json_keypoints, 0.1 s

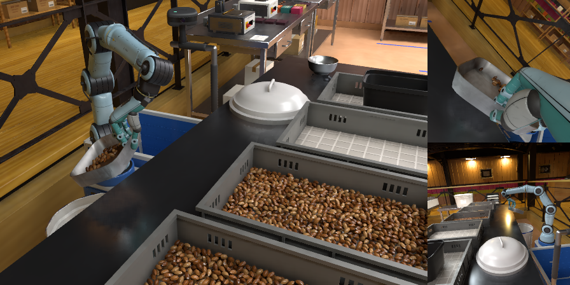R 588 374 1040, -4 8 -100, 33 -94 -8, 0, tips 18 45 148, 26 61 150, 5 61 146, -15 60 144, -33 67 130. Camera 1512 1085 1657, -80 -36 -47, -41 91 -1
{"arm": {"points": [592.6, 364.8, 1159.3, 584.8, 383.3, 1040.6, 591.4, 364.5, 1038.9], "thumb": [18.1, 45.0, 148.0], "index": [26.4, 61.4, 150.0], "middle": [5.2, 60.6, 146.5], "ring": [-14.9, 60.2, 143.9], "little": [-32.8, 67.5, 129.9]}}

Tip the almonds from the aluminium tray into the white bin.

{"arm": {"points": [627.4, 323.5, 1142.0, 620.0, 357.8, 1026.8, 622.8, 338.5, 1022.6], "thumb": [20.4, 74.3, 135.6], "index": [24.4, 49.4, 146.1], "middle": [5.5, 56.3, 144.2], "ring": [-14.2, 56.5, 142.1], "little": [-32.7, 67.4, 129.9]}}
